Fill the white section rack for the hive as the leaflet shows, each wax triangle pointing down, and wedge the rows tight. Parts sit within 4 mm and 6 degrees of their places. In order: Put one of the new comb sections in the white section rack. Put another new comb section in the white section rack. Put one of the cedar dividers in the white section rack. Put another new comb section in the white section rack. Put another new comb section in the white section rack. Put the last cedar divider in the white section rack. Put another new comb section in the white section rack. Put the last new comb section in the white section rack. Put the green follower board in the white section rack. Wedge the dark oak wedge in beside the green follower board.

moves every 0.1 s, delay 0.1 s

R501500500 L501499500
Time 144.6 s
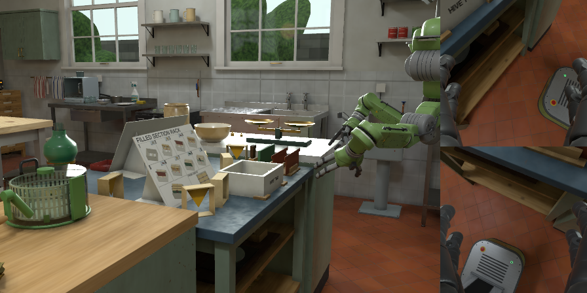C511 R639594750443580484495516599126t518426647i518574647m482574647r482426647e731573717 L604593625487563576599501516126t518574647i518426647m482426647r482574647e673554624

R498495504500501500500 L502496497500498500500
R492487510501504500500 L505492492500494500500
R485477517502507500500 L508486486500489501500
R480470523503509499500 L510481481500485501500e515501507
R477464528504510499500 L512477478501482501500
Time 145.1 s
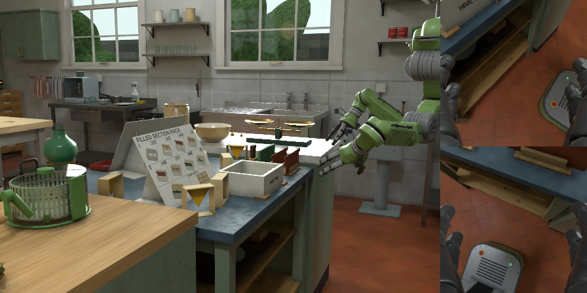C511 R633586756442581491503514599126t518426647i518574647m482574647r482426647e724572723 L606588619476563574595502530126t518574647i518426647m482426647r482574647e677553626

R475461530504511499500 L513476477501481500500e514504509
R474460530504512499500 L513475476501480500500e512506509
R473460530504512499500 L512475475500480501500
R472459530504512500500 L512475475500481501500e508502507
R473459531505512500500 L512475475501481501500
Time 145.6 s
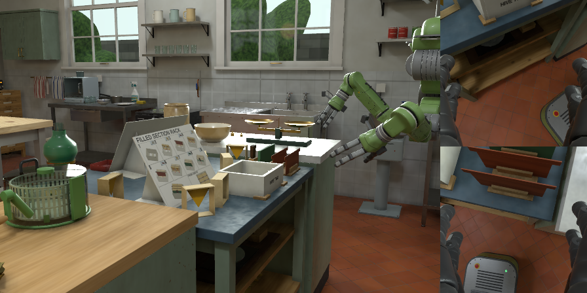C511 R619566772444582508523507597126t518426647i518574647m482574647r482426647e704564736 L612575606450562561579503561126t518574647i518426647m482426647r482574647e683554631

R474461529505511500500e460479522 L513475475501481500500e504504505
R476463527504511499500 L513475475501480500500
R480469523503509500500 L512475476501480501500
R485474518503507500500 L512474476500480501500e501501503
R492485511502505500500e489491505 L513475476500481501500e500505500
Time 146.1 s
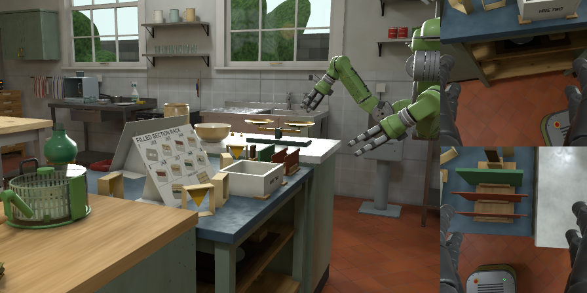C511 R607549786448582522540501592126t518426647i518574647m482574647r482426647e687552745 L617562593431561540552503585126t518574647i518426647m482426647r482574647e685555634

R497493504 L513475475501481501500
L512475475501480501500
L512475475500480501500
L512475476500480501500
L512474476500480501500
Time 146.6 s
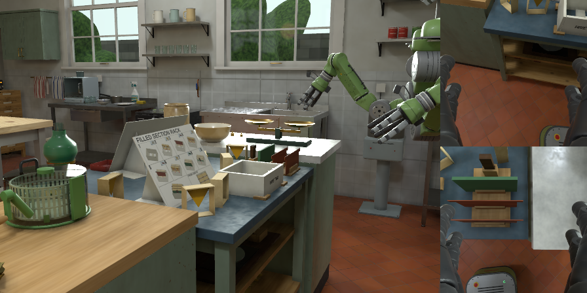C511 R606547787448582524542500591126t518426647i518574647m482574647r482426647e685551746 L622551581421560517523503597126t518574647i518426647m482426647r482574647e685556633

L511475476500480501500
L512474475500480501500
L512475475500480501500
L512474475500480501500
L511475476500480501500
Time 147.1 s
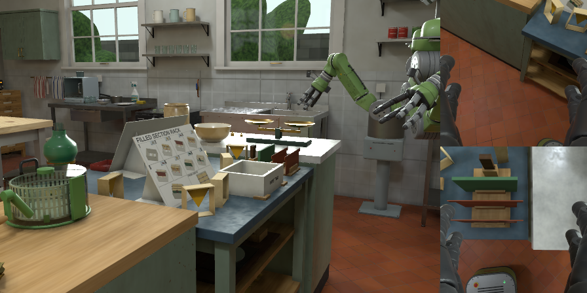C511 R606547787448582524542500591126t518426647i518574647m482574647r482426647e685551746 L627538568420558489488502599126t518574647i518426647m482426647r482574647e685554631

L511475476500480501500
L511474476500479501500
L512474476500479501500
L511475476500480501500
L510477477500481501500
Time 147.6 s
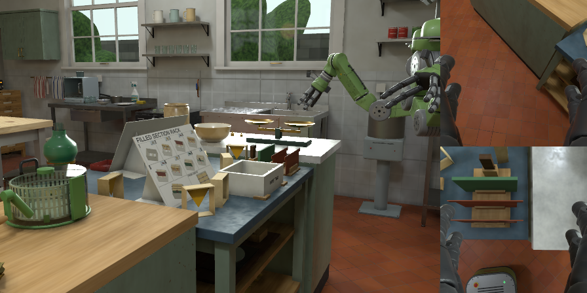C511 R606547787448582524542500591126t518426647i518574647m482574647r482426647e685551746 L633525554428558462453501588126t518574647i518426647m482426647r482574647e684550625

L509480480500484501500
L507485485500488500500
L505491491500493500500
L503495496499496500500
hold
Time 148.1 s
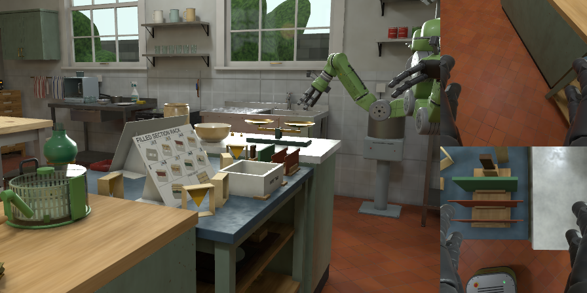C511 R606547787448582524542500591126t518426647i518574647m482574647r482426647e685551746 L636517546438557447435500576126t518574647i518426647m482426647r482574647e682548617

hold
hold
hold
R502499500
R503498500 L502500500
hold
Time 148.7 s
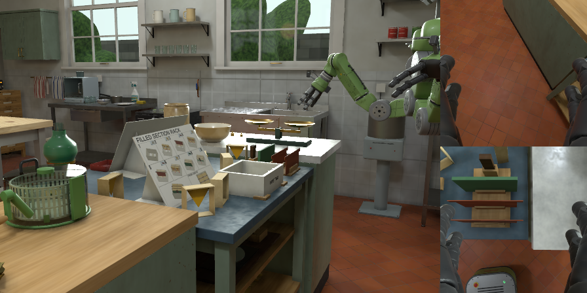C511 R606547787448582524542500591126t518426647i518574647m482574647r482426647e685551746 L636517546438557446435500576126t518574647i518426647m482426647r482574647e682548617

hold
L502499500
B500501498
B499505494
B497510489
R501499498 B495516482
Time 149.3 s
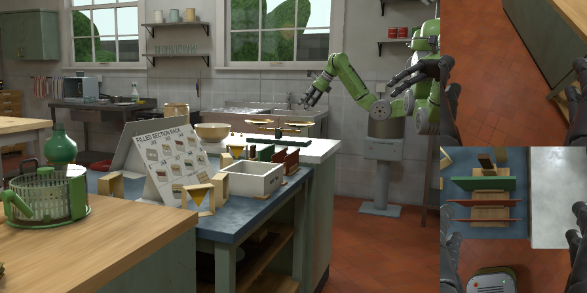C511 R608547788448582524543500590126t518426647i518574647m482574647r482426647e686551744 L634517547437557447436501577126t518574647i518426647m482426647r482574647e681548616

B494521476
B492527470
B491532465
B490537459
B490541454
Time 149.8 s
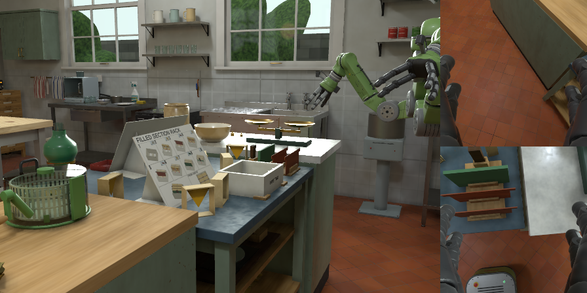C511 R620547784451582530553500585126t518426647i518574647m482574647r482426647e693551733 L620517541431557455445500584126t518574647i518426647m482426647r482574647e673548606

B488545449
B487549444
B487554440
B487557436
B486560433
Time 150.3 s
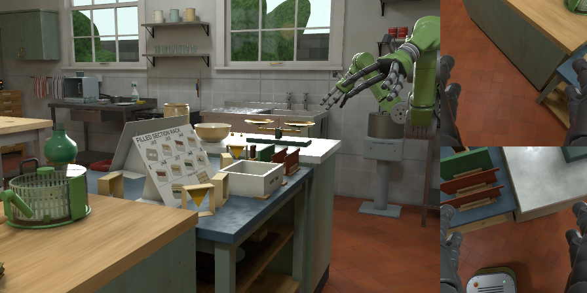C511 R639547777457582538567500574126t518426647i518574647m482574647r482426647e700551716 L594517538424557468461501592126t518574647i518426647m482426647r482574647e661548593

L499501498 B484563429
B484566426
B484568424
B484570422
B484571421
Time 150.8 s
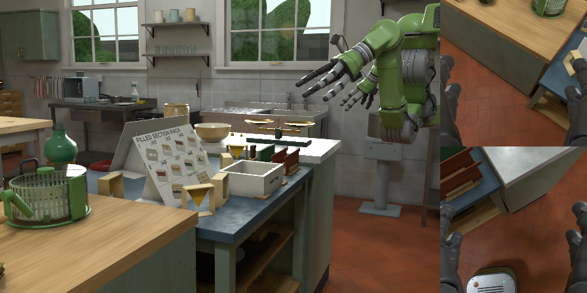C511 R664547758470582549585500552126t518426647i518574647m482574647r482426647e706551680 L554517542418557491489500599126t518574647i518426647m482426647r482574647e631548575

B484571420
B484572420
B483572420
B483572420
B484571421
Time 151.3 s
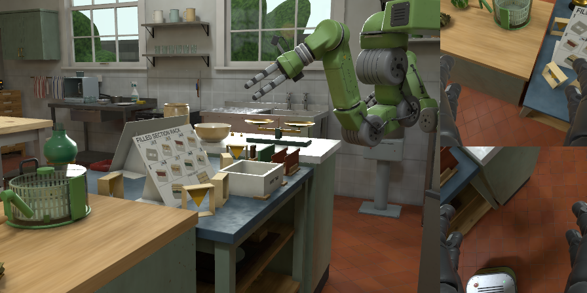C511 R682547736484582555596500528126t518426647i518574647m482574647r482426647e703551653 L519517556419557512515500599126t518574647i518426647m482426647r482574647e606548569

B484569423
B484567424
B485566426
B486563430
B486560433
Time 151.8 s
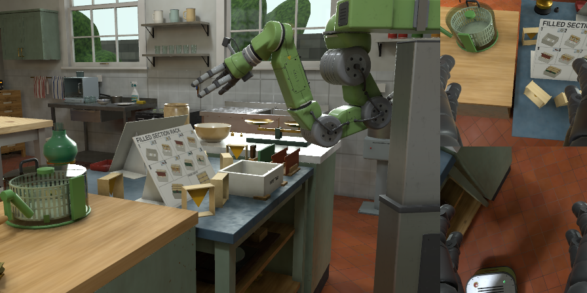C511 R694547707500582557600500499126t518426647i518574647m482574647r482426647e688551618 L486517582426557535543500590126t518574647i518426647m482426647r482574647e569548569

B486557436
B486553440
B487549444
B488545449
B490541454
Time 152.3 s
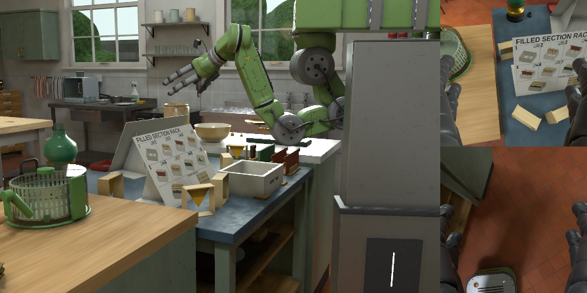C511 R697547684513582556598500478126t518426647i518574647m482574647r482426647e674551599 L468517605435557550561500579126t518574647i518426647m482426647r482574647e547548576

B491536459
B492531465
B492526471
B494521476
B495516482
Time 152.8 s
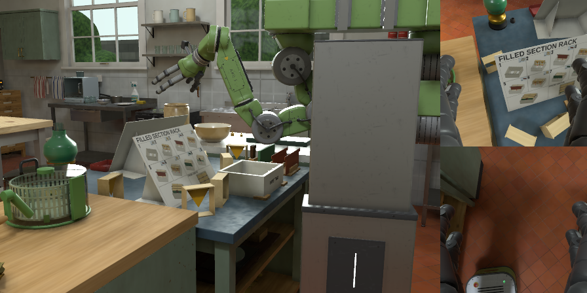C511 R697547671519582554594500466126t518426647i518574647m482574647r482426647e663551589 L459517621442557557570500571126t518574647i518426647m482426647r482574647e535548581

B497510488
B498505495
hold
hold
hold
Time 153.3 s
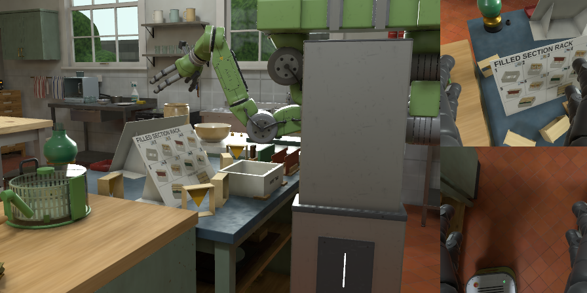C511 R697547669520582553593500464126t518426647i518574647m482574647r482426647e661551587 L459517624443557559572500570126t518574647i518426647m482426647r482574647e532548583

hold
hold
hold
R500502499 L499503498
R500509499e500509500 L500509499e500509500
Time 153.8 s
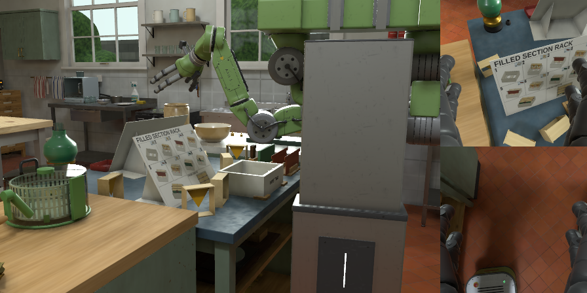C511 R697547669520582553593500464126t518426647i518574647m482574647r482426647e661551587 L459517624443557559572500570126t518574647i518426647m482426647r482574647e532548582

R500517498e500517500 L501516499e500517500
R500524498e500523499 L501523499e501523500
R500526499e499525499 L500526499e502525500
R500525499e500525499 L500526499e501526500
R500523499e500524500 L500524498e500525500
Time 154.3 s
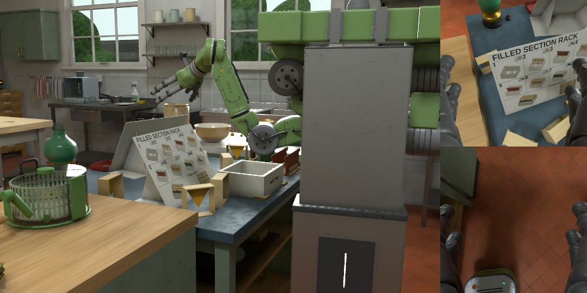C511 R697558669520582553593500464126t518426647i518574647m482574647r482426647e661560587 L459528624443557559572500570126t518574647i518426647m482426647r482574647e533557582

R500523499e500523500 L500523498e500524500
R500523499e500523500 L500523498e500523500
R500522498e500523500 L500522499e500522500
R500521498e500523500 L500521499e500522500
R500520499e500522501 L500521499e499521500
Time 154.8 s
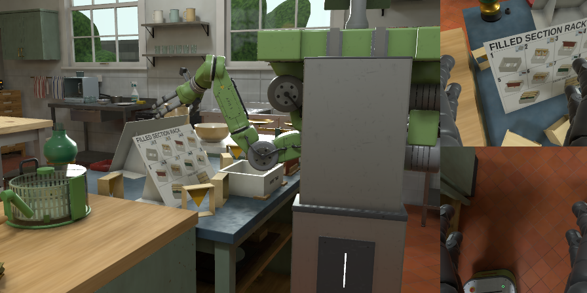C511 R697571669520582553593500464126t518426647i518574647m482574647r482426647e661574587 L459541624443557559572500570126t518574647i518426647m482426647r482574647e533571582

R500517499e501519502 L500517498e498519500
R500510499e501512502 L500510498e497512500
hold
hold
hold
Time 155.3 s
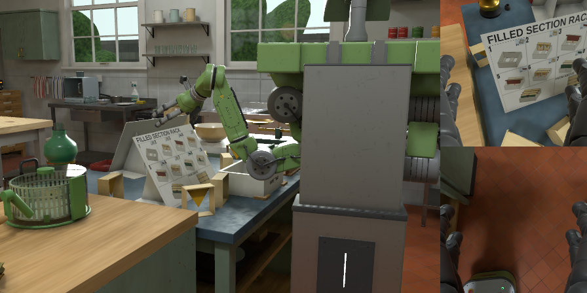C511 R697576669520582553593500464126t518426647i518574647m482574647r482426647e661580587 L459546624443557559572501570126t518574647i518426647m482426647r482574647e532577582

hold
hold
L489499503498498497500t500497501i500504502m500505502r500495502e485497504
L477498508497495494500t500486504i500521506m500521506r500479506
Re500501500 L464497513495493491500t500497501i500505502m500505502r500495502e459481516
L456497516493491489500t500487503i500520504m500520504r500480504
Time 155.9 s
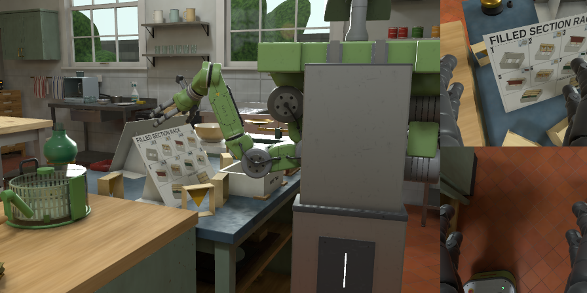C511 R697576669520582553593500464126t518426647i518574647m482574647r482426647e661580587 L453546626444562554569498573114t518566649i518437650m482437650r482563650e523572586

L450496518492489488500t500506497i500491496m500491496r500509496
L448498519492488487500t500497500i500504500m500504500r500496500e450467527
L447500519492488487500t500508497i500487495m500487495r500513495
L446503519492488488500
L448509519492489488500m500491497r500509497
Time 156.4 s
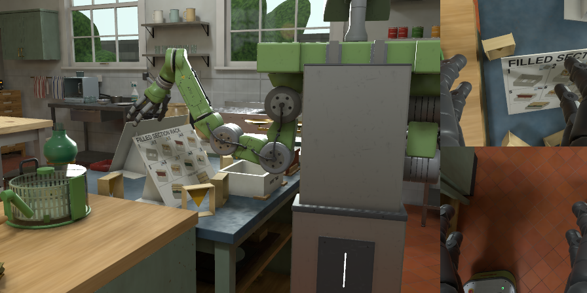C511 R697576669520582553593500464126t518426647i518574647m482574647r482426647e661580588 L427546635453582534553495585117t518567648i518435649m482435649r482565649e499553599

L450515518493489488500
L454523516493490490500
L459532514494491492500
L467541512495492494500
L474548509496494495500
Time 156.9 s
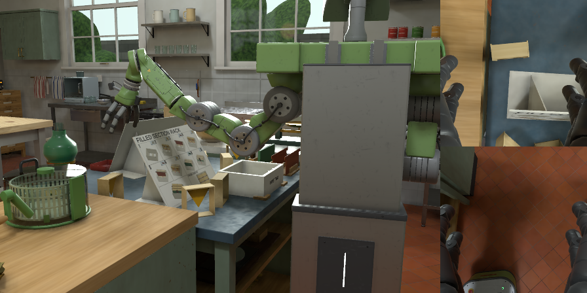C511 R697576669520582553593500464126t518426647i518574647m482574647r482426647e661580587 L403559644468594515537497593126t518571647i518429646m482429647r482571647e482541609

L480553507497496496500
L483554505498497498500
Re500501500 L486552504499497498500e495511504
L489548503499497499500
L493539501
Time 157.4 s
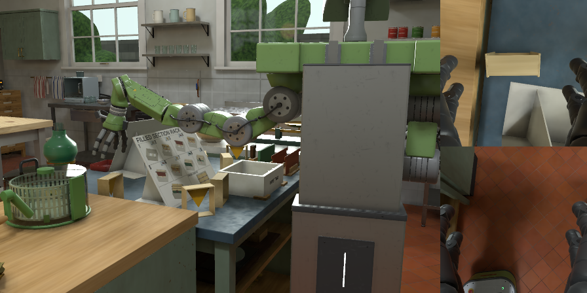C511 R697576669520582553593500464126t518426647i518574647m482574647r482426647e661580588 L394585647475597508530499595126t518571647i518429646m482429647r482571647e477544612

L497530500
L500516499500500501500
L501505499500500500500
hold
hold
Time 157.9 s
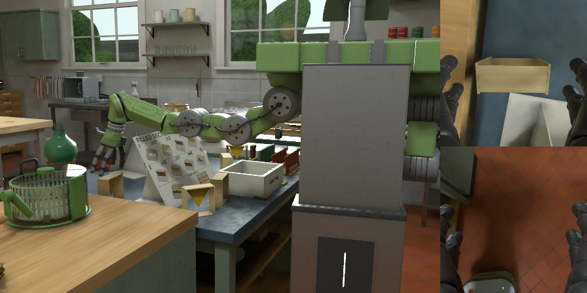C511 R697576669520582553593500464126t518426647i518574647m482574647r482426647e661580588 L392596648475597507529500596126t518571647i518429646m482429647r482571647e477548612

hold
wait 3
L501498498
hold
hold
hold
